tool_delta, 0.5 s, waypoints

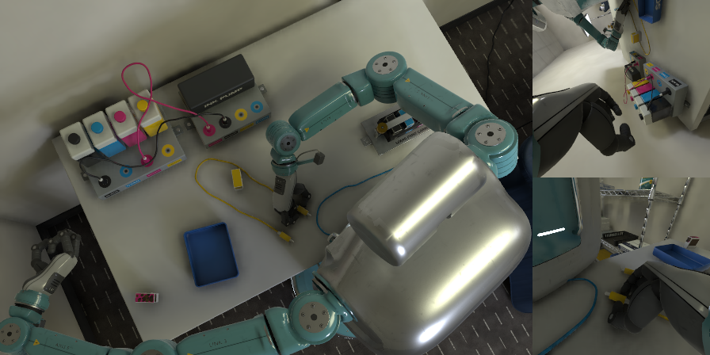R 85 1408 176, 49 82 -31, -53 0 -85, 10, tips 17 29 106, 17 65 108, 6 44 74. L -460 1184 100, -39 40 83, -89 9 -46, 11, tips 18 -29 106, 17 -65 108, 7 -44 74. Base. Camera 1407, 0 98 18, 100 0 0

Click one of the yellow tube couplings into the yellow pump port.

R497500505500500500501t500500500i500500500m500500500 L500500500t499501500i500500499m500500500
